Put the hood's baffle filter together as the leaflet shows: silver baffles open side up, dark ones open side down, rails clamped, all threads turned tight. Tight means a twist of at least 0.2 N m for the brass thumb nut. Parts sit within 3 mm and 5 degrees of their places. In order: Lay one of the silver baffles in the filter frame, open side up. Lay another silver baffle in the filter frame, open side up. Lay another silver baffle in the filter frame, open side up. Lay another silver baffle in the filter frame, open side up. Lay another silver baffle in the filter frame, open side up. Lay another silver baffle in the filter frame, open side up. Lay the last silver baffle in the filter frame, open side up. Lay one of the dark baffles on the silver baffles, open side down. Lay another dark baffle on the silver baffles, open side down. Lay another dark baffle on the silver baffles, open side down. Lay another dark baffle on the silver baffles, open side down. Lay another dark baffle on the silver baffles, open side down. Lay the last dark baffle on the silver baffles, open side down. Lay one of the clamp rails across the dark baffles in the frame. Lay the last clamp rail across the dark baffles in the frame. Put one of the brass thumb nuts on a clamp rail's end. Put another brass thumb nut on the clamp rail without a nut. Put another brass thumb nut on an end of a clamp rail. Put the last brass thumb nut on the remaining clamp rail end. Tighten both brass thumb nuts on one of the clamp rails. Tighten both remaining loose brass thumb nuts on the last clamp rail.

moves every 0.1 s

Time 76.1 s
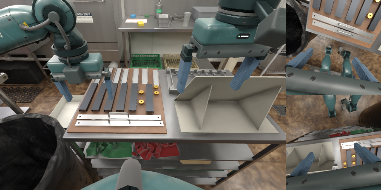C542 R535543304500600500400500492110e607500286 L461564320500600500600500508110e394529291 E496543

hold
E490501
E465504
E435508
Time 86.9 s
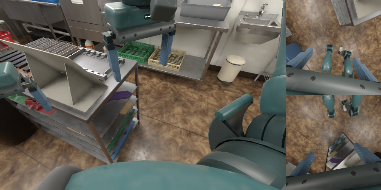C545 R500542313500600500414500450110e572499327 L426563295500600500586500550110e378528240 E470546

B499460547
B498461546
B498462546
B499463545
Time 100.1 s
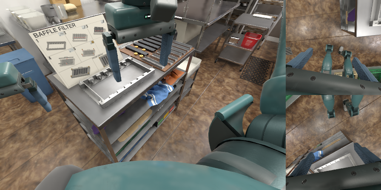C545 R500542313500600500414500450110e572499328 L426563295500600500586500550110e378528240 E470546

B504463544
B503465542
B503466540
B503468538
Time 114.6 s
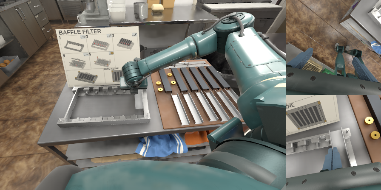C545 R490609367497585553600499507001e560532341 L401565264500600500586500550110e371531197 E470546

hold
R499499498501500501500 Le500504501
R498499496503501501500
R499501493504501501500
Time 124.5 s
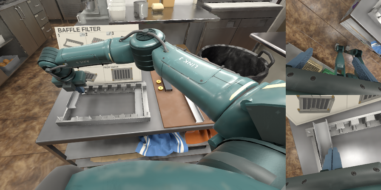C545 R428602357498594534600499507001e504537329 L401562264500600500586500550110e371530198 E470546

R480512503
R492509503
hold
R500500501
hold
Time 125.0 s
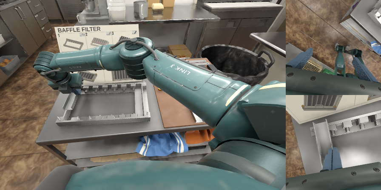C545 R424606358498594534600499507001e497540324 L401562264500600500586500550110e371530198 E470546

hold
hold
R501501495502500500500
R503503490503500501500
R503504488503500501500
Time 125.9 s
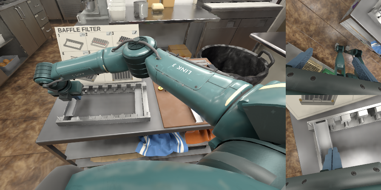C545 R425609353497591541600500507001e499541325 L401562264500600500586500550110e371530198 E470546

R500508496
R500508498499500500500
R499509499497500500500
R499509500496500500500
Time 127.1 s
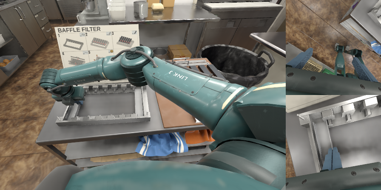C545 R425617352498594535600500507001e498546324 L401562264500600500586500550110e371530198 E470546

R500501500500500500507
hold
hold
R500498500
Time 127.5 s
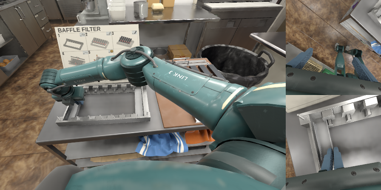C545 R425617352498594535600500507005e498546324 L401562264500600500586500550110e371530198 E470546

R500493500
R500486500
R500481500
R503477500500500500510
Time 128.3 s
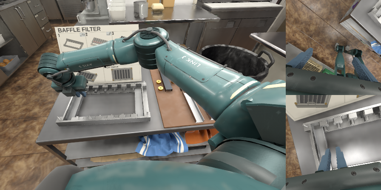C545 R434603352497594535600500507015e509536332 L401562264500600500586500550110e371530198 E470546

R554498501
R554500500
R554501500500500500500
R554501501
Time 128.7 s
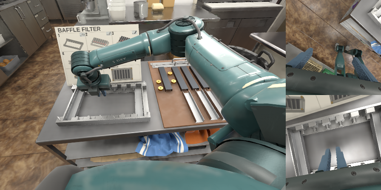C545 R457602352497594535600500508015e531533340 L401562264500600500586500550110e371530198 E470546

R555502501e552494506
R555502501e553494502
R554501500e552496498
R555501500500499499500e554499494
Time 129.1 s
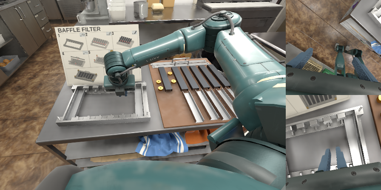C545 R481602352497594534600501508015e554531342 L401562263500600500586500550110e371530198 E470546

R555500501e555500490
R554500501e555500485
R554501500e554502480
R554501500e554504475
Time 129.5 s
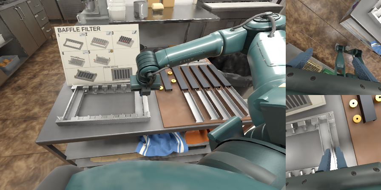C545 R505602352496594535600500509015e579531335 L401562263500600500586500550110e371530198 E470546

R554500501
R554500501
R554500500500499499500
R554500500
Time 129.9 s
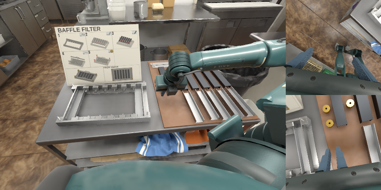C545 R528602352496594535600500510015e602535319 L401562264500600500586500550110e371530198 E470546

R554501500
R554501500
R553500500
R546500500e520512454
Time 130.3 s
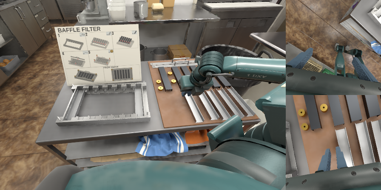C545 R551602352496594535599500510015e618540296 L401562264500600500586500550110e371530198 E470546

R535500500
R521500500
R509500500
R502500501
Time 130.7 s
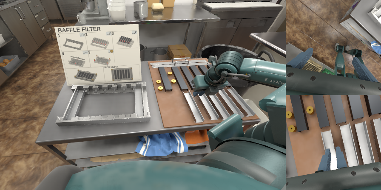C545 R562602352496594535599500510015e621542286 L401562264500600500586500550110e371530198 E470546

hold
hold
R500510495500499500500
R501520491
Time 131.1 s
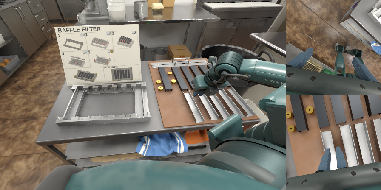C545 R562604351496594535599500511015e621542286 L401562264500600500586500550110e371530198 E470546

R501524491499500500500
R501523494
R500521497500500500500
R500518499
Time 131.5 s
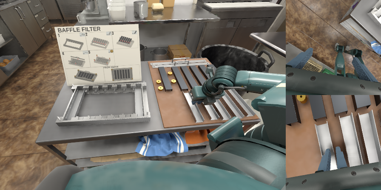C545 R562614349496594534599500511015e621541287 L401562264500600500586500550110e371530198 E470546

R500510500
hold
hold
R500501500500500500485
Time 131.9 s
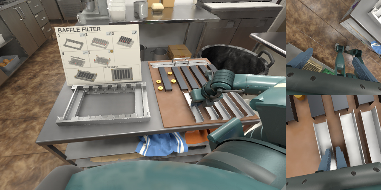C545 R562616349496594534599500511015e621541288 L401562264500600500586500550110e371530198 E470546

hold
hold
hold
R501500500
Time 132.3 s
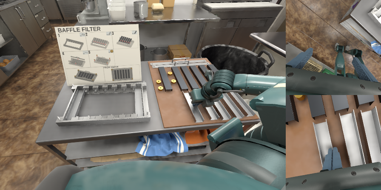C545 R562616349496594534599500511001e621541288 L401562264500600500586500550110e371530198 E470546

R501489500e501505494
R500477500
R499474500
R500477500
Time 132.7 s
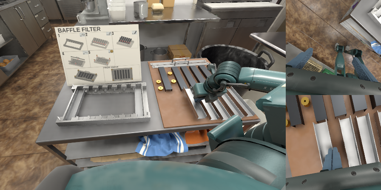C545 R562608349496594534599500511001e622542285 L401562264500600500586500550110e371530198 E470546

R500487500
R500496500
hold
hold
R487495502
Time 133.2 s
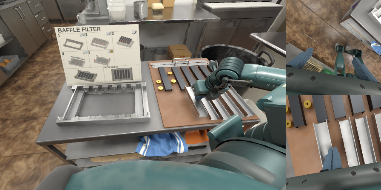C545 R562605349496594534599500511001e622543284 L401562263500600500586500550110e371530198 E470546

R473491503
R460490504
R451492504
R447496504
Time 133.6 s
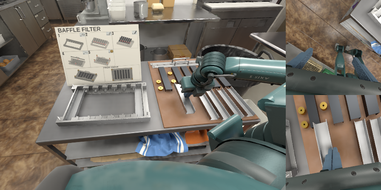C545 R546602350496594534599500511001e615539301 L401562264500600500586500550110e371530198 E470546

R447499504
R447500504500501500500
R447499505e452486547
R447499504e449486541
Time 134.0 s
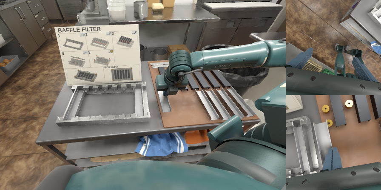C545 R523601352497594534600499510001e597533324 L401562263500600500586500550110e371530198 E470546

R446499504500500501500
R446500504
R447500504
R447499504
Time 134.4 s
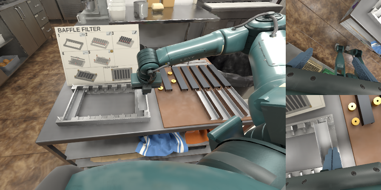C545 R500601354497594534600499509001e573530337 L401562264500600500586500550110e371530198 E470546

R447499504500501501500e446496514
R447499504
R447499504
R448500504500500500500
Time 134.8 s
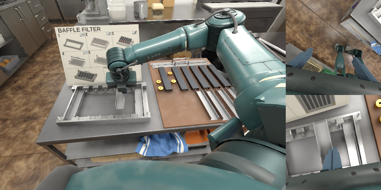C545 R477601356497594534600500508001e550530342 L401563264500600500586500550110e371530198 E470546

R447500505
R447500504
R447500504
R448500505500501501500
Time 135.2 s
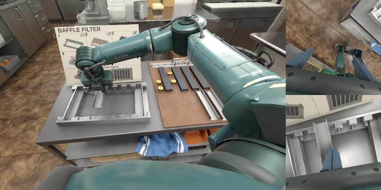C545 R453602358498594534600499508001e527533339 L401563263500600500586500550110e371530198 E470546

R452502505
R465507503
R479512502
R491509502
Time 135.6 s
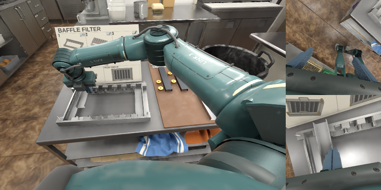C545 R438605359498594533600500507001e511537333 L401563264500600500586500550110e371530198 E470546

hold
hold
hold
R501502495502500500500
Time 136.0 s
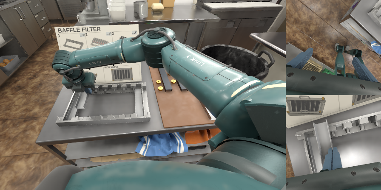C545 R437605359498594534600500507001e511538333 L401562264500600500586500550110e371530198 E470546

R502505488503500500500
R501506487504500500500
R501506489504500500500
R500507493503500500500e499499499
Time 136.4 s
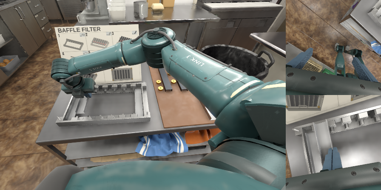C545 R437608355498592539600500507001e511538333 L401563264500600500586500550110e371530198 E470546

R500508496503500500500e498498499
R500508497e498501499 Le500502502
R500508496
R500508498499500500500
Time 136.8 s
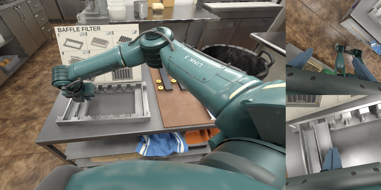C545 R437611353498591542600500507001e510538333 L401562264500600500586500550110e371530198 E470546

R501509499497500500500
R500509501496500500500
R500510501496500500500
R500509500497500500500
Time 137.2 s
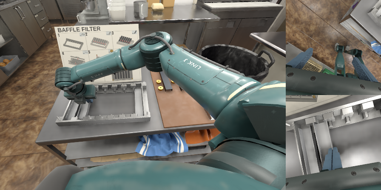C545 R437615353498593537600500507001e510541332 L401562263500600500586500550110e371530198 E470546

R500507500497500500500
R500504500
hold
hold
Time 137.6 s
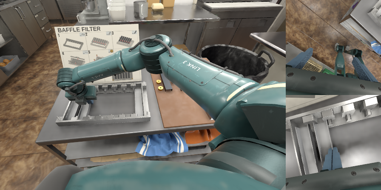C545 R437617353498594535600500507001e510542332 L401562264500600500586500550110e371530198 E470546

R500501500500500500510
R500501500500500500507
hold
hold
R500499500
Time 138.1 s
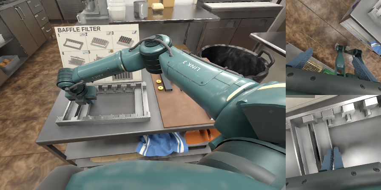C545 R437617353498594535600500507005e510542332 L401562264500600500586500550110e371530198 E470546

R500494500
R500487501
R500480501
R503476500500500500510
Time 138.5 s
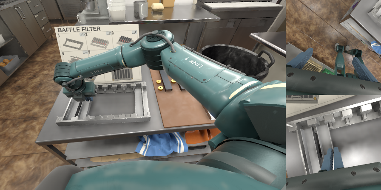C545 R438610353498594535600500507005e511539333 L401562263500600500586500550110e371530198 E470546

R507474500
R519478501
R536486501
R548494501500499499500
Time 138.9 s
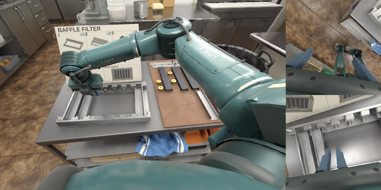C545 R449602353497594535600500507015e520533337 L401562264500600500586500550110e371530198 E470546

R552498501
R553500501
R553501501499500500500
R553501501e550493502
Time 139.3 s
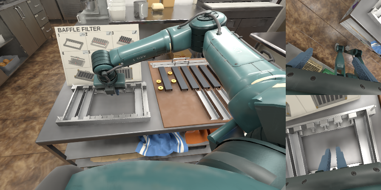C545 R472602353497594534600500508015e542531342 L401562264500600500586500550110e371530198 E470546

R553501501
R553501501
R554501501500499499500
R553500502
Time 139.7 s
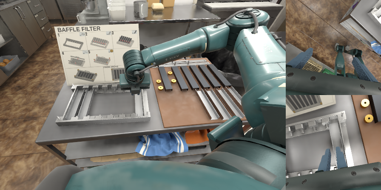C545 R495602354497594535600500509015e565529339 L401562263500600500586500550110e371530198 E470546

R553500501
R553501501e553502477
R552501501e551503473 Le500497498
R552500501e549507468
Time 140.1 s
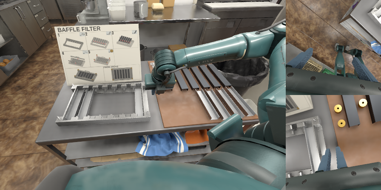C545 R518602354497594534600500509015e589531330 L401562264500600500586500550110e371530198 E470546

R553500501e547509463
R554500501500499499500
R553500501
R553500501
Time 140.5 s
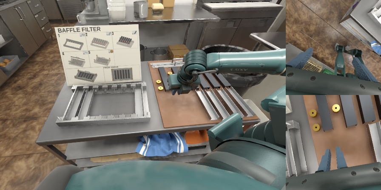C545 R541603354497594534599500510015e609536311 L401563264500600500586500550110e371530198 E470546

R553500501500500500500
R552501501
R552501501e519513452
R545500500e513513459
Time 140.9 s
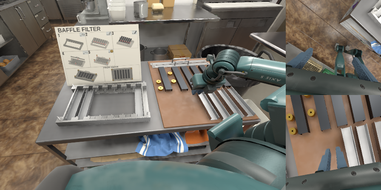C545 R563602355496594534599500510015e620542289 L401562263500600500586500550110e371530198 E470546

R533500500
R520500501
R509500501
hold
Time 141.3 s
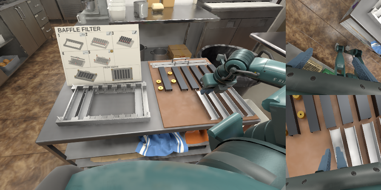C545 R571602355496594534599500510015e622544281 L401562264500600500586500550110e371530198 E470546

hold
R500510494
R500520490500499500500
R501524491
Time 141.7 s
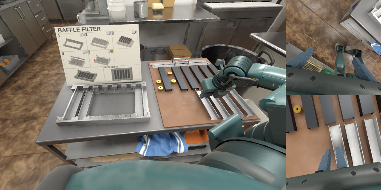C545 R571608352496594534599500511015e623544280 L401562264500600500586500550110e371530198 E470546

R501523494
R500521497e499503502
R500517499
R500510501
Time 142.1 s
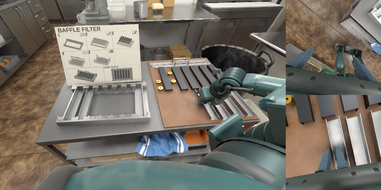C545 R571616351496594534599500511015e623544280 L401562264500600500586500550110e371530198 E470546

R500503500
hold
R500501500499500500484
hold
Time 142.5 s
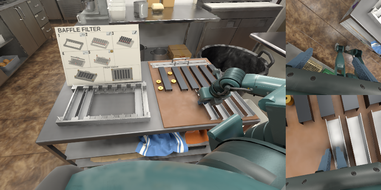C545 R571616351496594534599500511011e623544280 L401562264500600500586500550110e371530198 E470546

hold
R499502500500500500500
R500500500
R500489500
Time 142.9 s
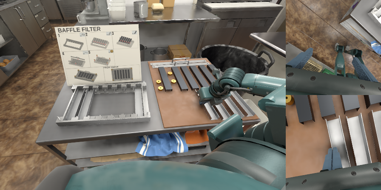C545 R571616351496594534599500511001e622544281 L401562263500600500586500550110e371530198 E470546

R501477500
R500473500
R500477500
R500487501
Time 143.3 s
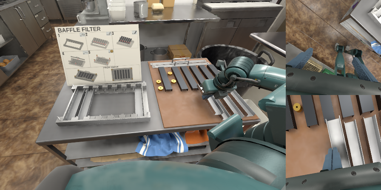C545 R571605351496594534599500511001e623544278 L401562264500600500586500550110e371530198 E470546

hold
R500500500
hold
R497499500
R486495501
